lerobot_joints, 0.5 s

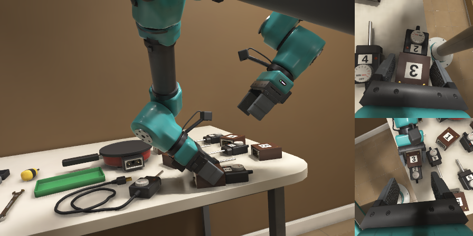R joints -3 20 125 63 15 69, 501 -155 174, 44 54 -72, 77 -63 0, 72. L joints -19 61 84 28 61 55, 568 -69 33, -46 -55 -69, -77 64 0, 78. Camera 152 397 267, 74 -66 -15, -67 -74 -10
{"right_j1.pos": -3.2, "right_j2.pos": 20.2, "right_j3.pos": 124.5, "right_j4.pos": 62.8, "right_j5.pos": 15.4, "right_j6.pos": 68.9, "right_grip.pos": 77, "left_j1.pos": -18.6, "left_j2.pos": 60.5, "left_j3.pos": 84.0, "left_j4.pos": 28.3, "left_j5.pos": 61.0, "left_j6.pos": 54.8, "left_grip.pos": 83}

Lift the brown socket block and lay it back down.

{"right_j1.pos": -3.2, "right_j2.pos": 20.2, "right_j3.pos": 124.5, "right_j4.pos": 62.8, "right_j5.pos": 15.4, "right_j6.pos": 68.8, "right_grip.pos": 77, "left_j1.pos": -18.3, "left_j2.pos": 61.4, "left_j3.pos": 83.9, "left_j4.pos": 28.4, "left_j5.pos": 60.5, "left_j6.pos": 54.2, "left_grip.pos": 56}
